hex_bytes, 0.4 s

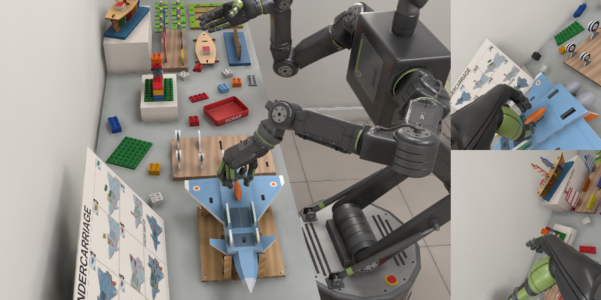R -17 737 1480, -60 -2 -80, -74 40 54, 96, tips 15 -12 123, 21 106 124, 4 106 125, -13 107 122, -28 104 102. L 46 931 970, 0 99 -15, 100 2 8, 27, tips 15 -26 125, 24 -67 126, 7 -68 125, -10 -40 66, -21 -39 60. Base. Camera 1081, 1 65 76, 100 -2 0

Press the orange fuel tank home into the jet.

8008008008008008000008008008008008008008008008008008008008008008007EC7F68107D581D7C9DCA80379C8018018698017FD84F800800800800800800800800800800
